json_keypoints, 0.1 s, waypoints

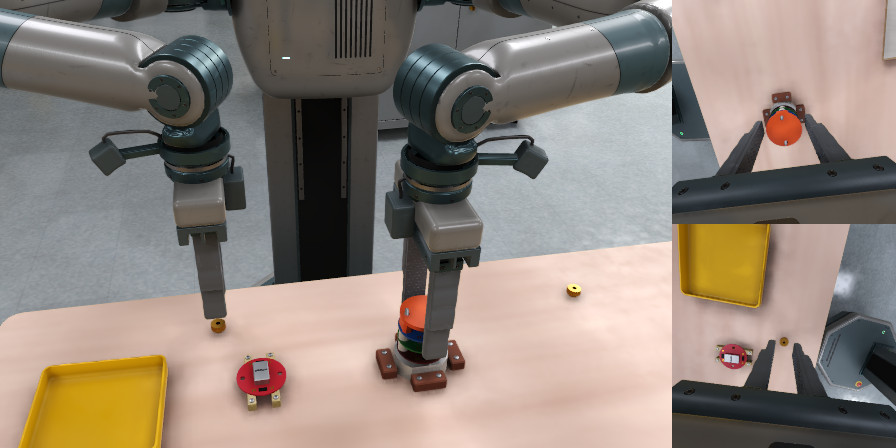R 573 -162 52, 0 0 -100, -100 -10 0, 30. L 645 66 62, -1 0 -100, 99 10 -1, 69. Camera 1161 -69 532, -83 7 -55, 8 100 0
{"right": {"points": [572.9, -162.0, 172.0, 597.4, -159.9, 51.9, 547.9, -164.6, 52.0]}, "left": {"points": [645.3, 66.1, 182.1, 688.9, 71.0, 61.9, 600.5, 62.0, 62.4]}}

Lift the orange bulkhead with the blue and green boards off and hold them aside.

{"right": {"points": [573.2, -161.3, 235.7, 597.5, -159.3, 115.6, 548.1, -164.0, 115.8]}, "left": {"points": [644.5, 66.5, 162.5, 688.4, 71.3, 42.4, 600.0, 62.4, 42.5]}}
